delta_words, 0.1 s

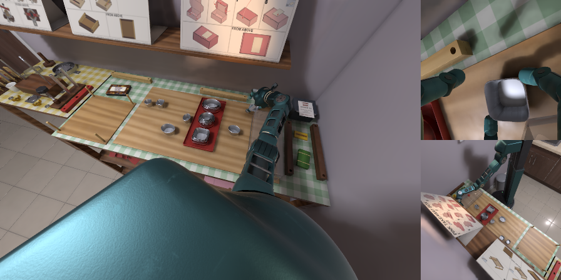R 251 596 606, -16 87 47, 28 50 -82, 74, tips 0 -44 153, 40 23 153, -40 23 153. Base. Head 49 59. Camera 651, 0 85 52, 100 0 0

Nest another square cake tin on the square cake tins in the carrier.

R right 0 close 17t500506499i489494498m511494498 B500500500 E499500
